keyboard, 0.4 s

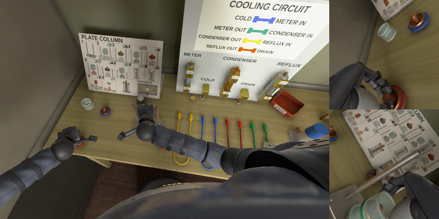R -89 663 345, 11 96 26, -32 -21 92, 49, tips 16 14 125, 24 77 126, 6 78 125, -10 43 56, -22 42 51. L -430 719 248, -21 98 -1, 38 7 -92, 11, tips 15 -34 124, 23 -60 125, 6 -60 124, -10 -40 65, -21 -39 59. Base. Head -15 60. Camera 754, 0 86 51, 100 0 0

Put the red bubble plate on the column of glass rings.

R> x15 L> r11 x11 thumb 0 -3 -1 index -1 1 0 middle 0 1 0 ring 0 0 -3 little 1 -1 -3
